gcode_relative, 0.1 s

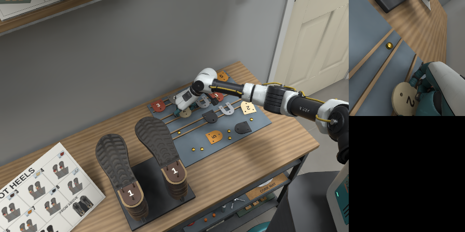R 458 -603 795, 8 -17 -98, 89 45 0, 35, tips 14 12 114, 15 81 114, 6 44 70, -9 40 62, -21 40 56. Base. Camera 435 265 1956, 5 -59 -81, -100 2 -7

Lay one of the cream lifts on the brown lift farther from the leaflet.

G91 G1 X0.2 Y-0.1 Z1.6 A0.0 B0.0 C0.0 S20.4
M100 (middle) 0.0 0.0 -0.9
